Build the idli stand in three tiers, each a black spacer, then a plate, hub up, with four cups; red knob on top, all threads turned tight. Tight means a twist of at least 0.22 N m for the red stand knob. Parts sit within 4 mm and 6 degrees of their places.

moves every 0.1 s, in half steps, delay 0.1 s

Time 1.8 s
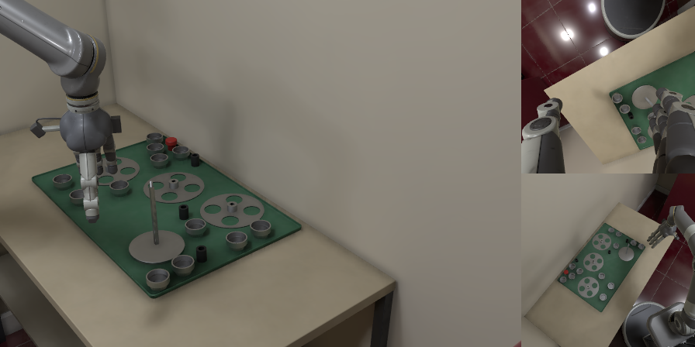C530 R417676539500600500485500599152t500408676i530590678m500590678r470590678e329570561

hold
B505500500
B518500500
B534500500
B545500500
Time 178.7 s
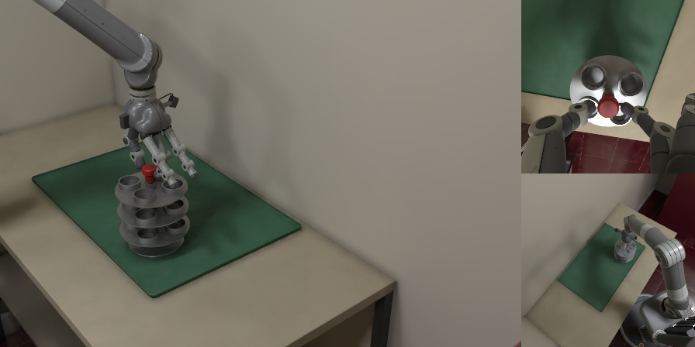C530 R434697599500600500586500449043t500466675i530624657m500532678r470625657e353572591

R500500500500398500500
R499500498500398500500
R499500498500398500500i500500499
R500500500500398500500
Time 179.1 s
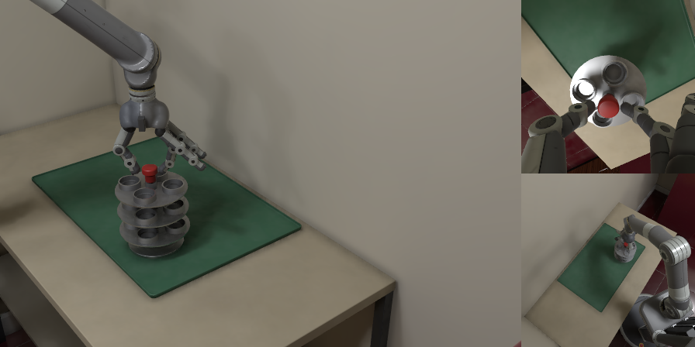C530 R434697598500600500597500525043t500466675i530624658m500532678r470625657e354571585

R500500500501396502500i500501499
R500500500501398502500
R500500500500398500500
R500500500500396500500
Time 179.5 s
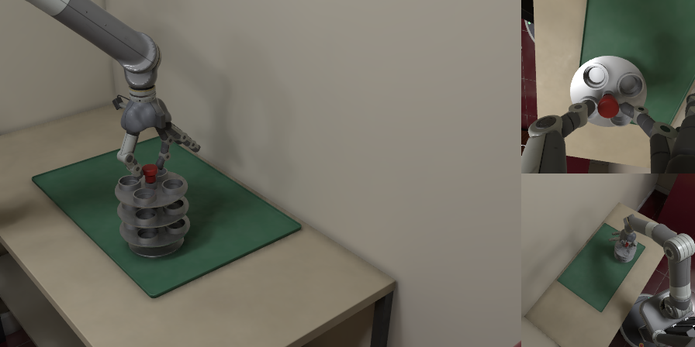C530 R434697599500600500550500587043t500466675i530625656m500532678r470625657e355571579

R500500500500396500500
R500500500500398500500
R500500500500400500500
R500500500500412500500
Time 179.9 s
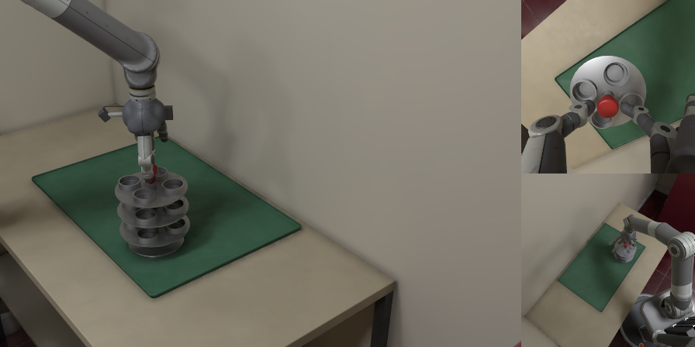C530 R434697599500600500474500596043t500466675i530625657m500532678r470625657e356572574

R500500500500430500500
R499498498500450500500
R500498500500468500500
R500500500500484500500
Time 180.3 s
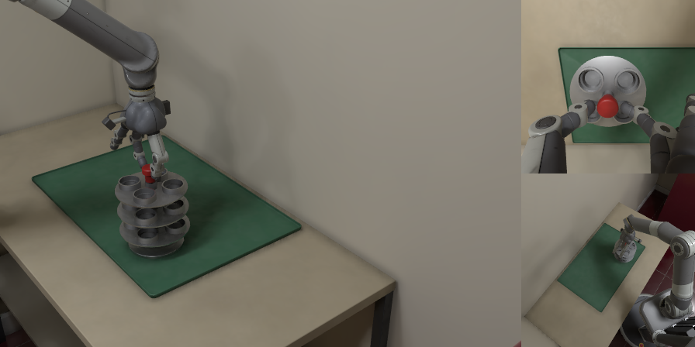C530 R434696598500600500437500578043t500466675i530625657m500532678r470625657e357572571

hold
hold
hold
R500500500500494500500t500504500m500496500
R500500500500488500500
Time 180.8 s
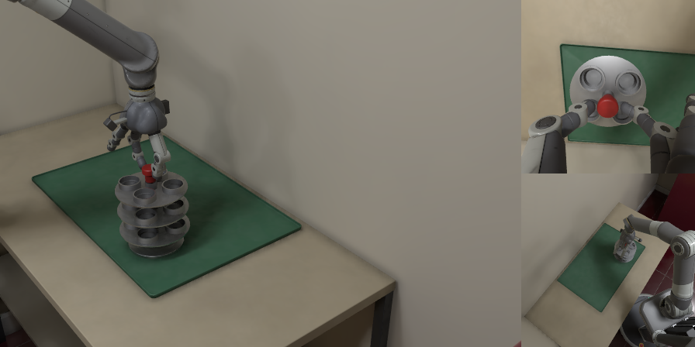C530 R434697598500600500435500576043t500466675i530625657m500532678r470625657e357572570

R500500500500488500500m500496500
Rt500504500m500496500
R499500498500514500500m500496500
R500500500500536500500t500499500m500496500
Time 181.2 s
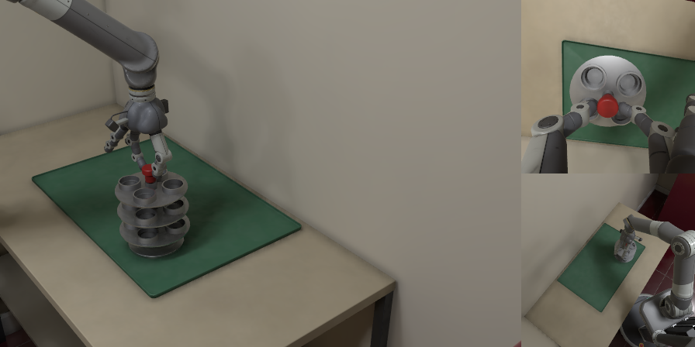C530 R434697598500600500431500572034t500470675i530625657m500527678r470625657e357572570

R500500500500558500500t500509498i500497503m500485495r500498501
R500500500500578500500t500520493i500493506m500469487r500495504
R502500499500594500500t500529488i500493506m500457478r500493506
R500500500500602500500i500492506m500458478r500492506
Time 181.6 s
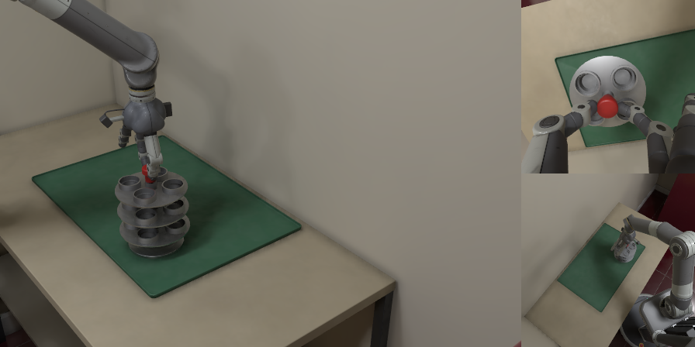C530 R434697599500600500474500597030t500472675i530621661m500525677r470621660e356572574

R500500500500604500500t500529488i500492506m500457478r500492506
R499500498500604500500i500492506r500492506
R499500498500604500500i500492505r500492505
R499500498500604500500i500492505r500492505
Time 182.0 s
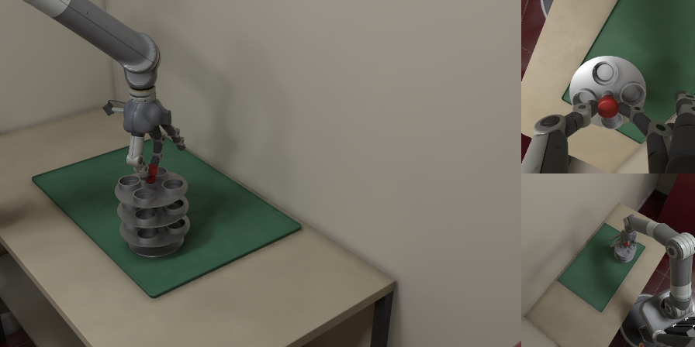C530 R434697599500600500551500586029t500473675i530612668m500525677r470612667e355571579

R499500498500604500500i500492505r500492505
R499500498498604501500i500492505r500492505
R499500498498604501500r500492505
R499500498500604500500
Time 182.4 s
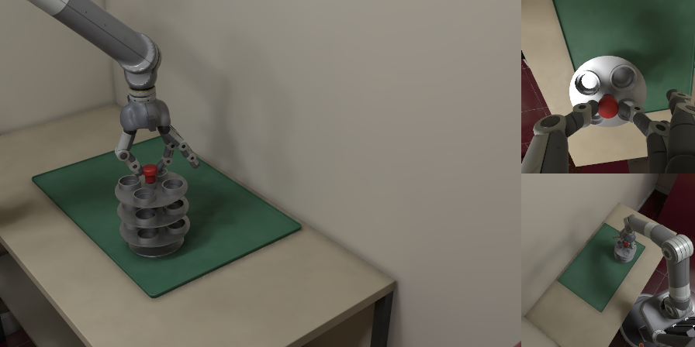C530 R434697599500600500597500523029t500473675i530602674m500525677r470602673e354571585

R498500499500604500500
R498500499500604500500
R498500499500606500500e494504535
R498500499500604500500
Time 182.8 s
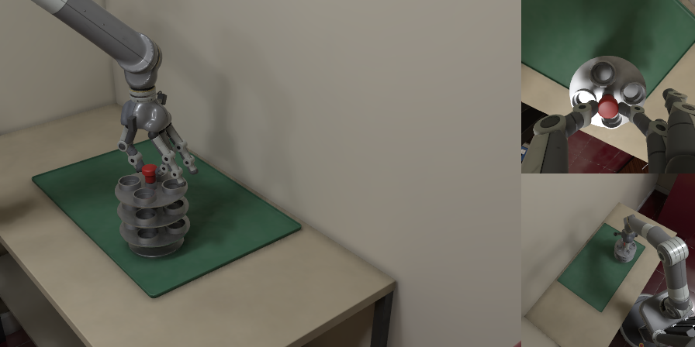C530 R434697599500600500584500446029t500473675i530600675m500525677r470598676e353572592

R498500499500604500500
R498500499500606500500
R498500501501604502500
R498500501501604502500
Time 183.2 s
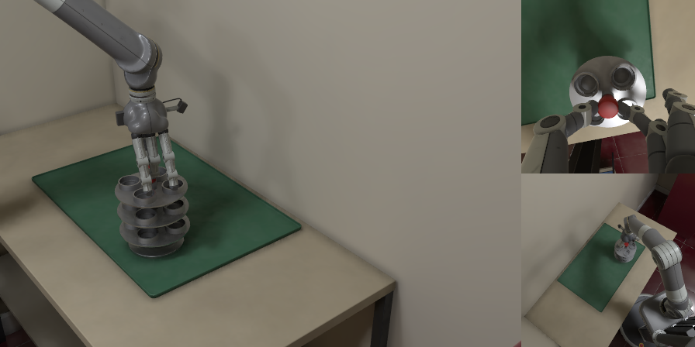C530 R434697598500600500520500402029t500473675i530600675m500525677r470598676e352573598

R498500501500604500500
R498500501500604500500
R498500501500604500500
R498500501500602500500
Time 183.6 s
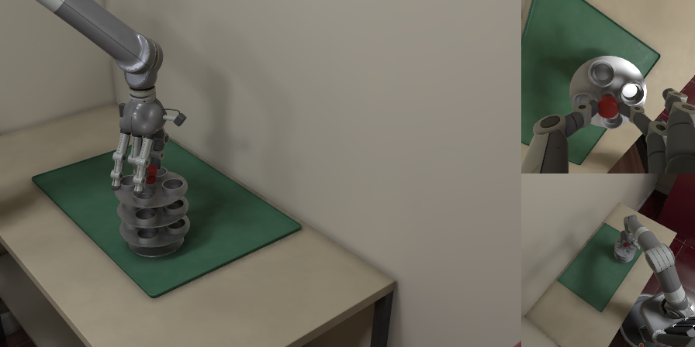C530 R434697598500600500443500418029t500473675i530600675m500525677r470598676e351576606

R498500501500586500500
R498500501500564500500
R498500501500540500500
R498500501500520500500
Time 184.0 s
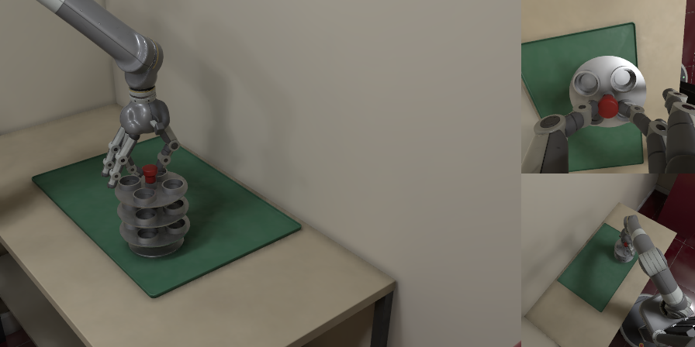C530 R434697598500600500407500463029t500473675i530600675m500525677r470598676e350578612

R498500501500508500500
hold
hold
R498500501500520500500
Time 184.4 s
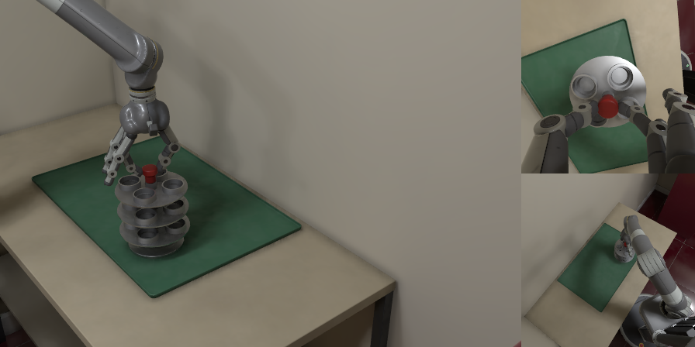C530 R434697598500600500405500469029t500473675i530600675m500525677r470598676e350578612

R498500501500542500500
R498500501500550500500
R500500500500550500500
R500500500500550500500
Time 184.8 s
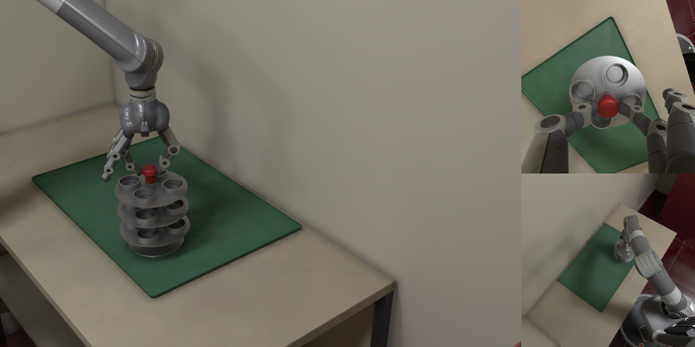C530 R434697598500600500400500499029t500473675i530600675m500525677r470598676e349581617

R500500500500548500500
R500500500500534500500
R500500500500518500500
hold
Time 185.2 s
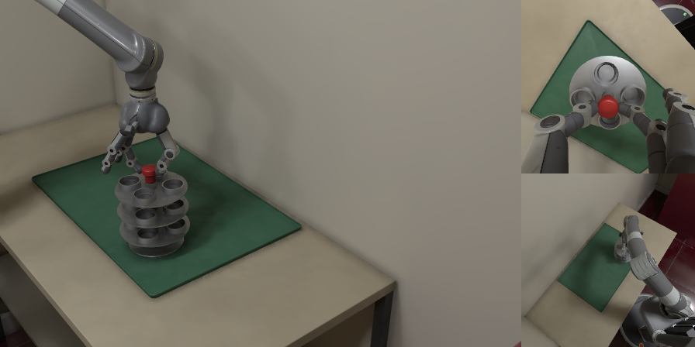C530 R434697598500600500404500529029t500473675i530600675m500525677r470598676e349583620

R500500500499502498500
hold
hold
R500500500500506500500t500521492m500466485r500500499
